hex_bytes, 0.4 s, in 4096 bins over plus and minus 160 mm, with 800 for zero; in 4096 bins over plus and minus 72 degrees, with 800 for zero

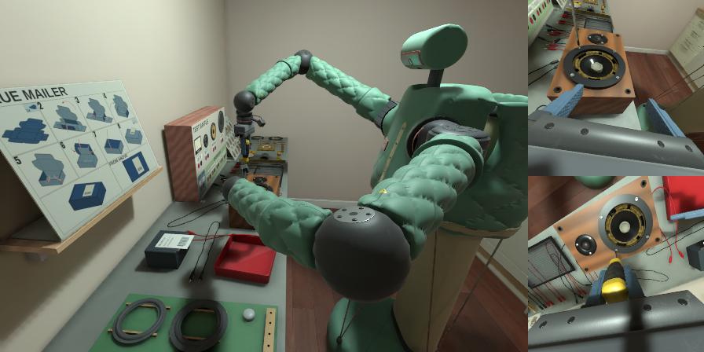R -80 336 1056, 0 100 1, -33 0 -94, 29. L -22 459 861, 29 53 80, 94 0 -35, 110. Base. Camera 1443, 0 40 92, 100 -1 0

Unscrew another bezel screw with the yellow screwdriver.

7FC80E82480880CCB7D3C8008047FC800800800000800800800
